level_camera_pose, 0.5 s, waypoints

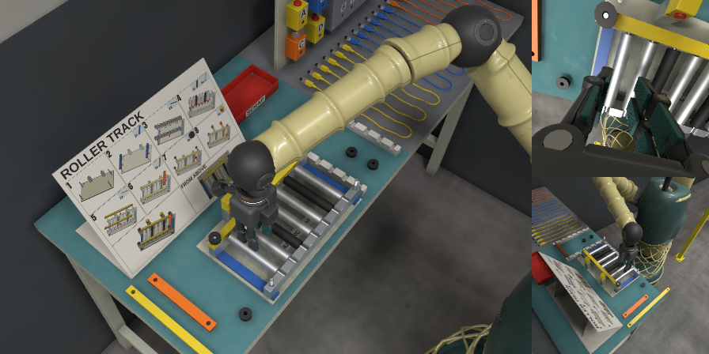R -24 1029 587, 0 100 0, 63 0 78, 31. Base. Camera 1151, 0 82 58, 100 0 0
R494757397500600500563500578031 B500500500

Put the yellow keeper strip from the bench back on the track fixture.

R464757359500600500563500577038
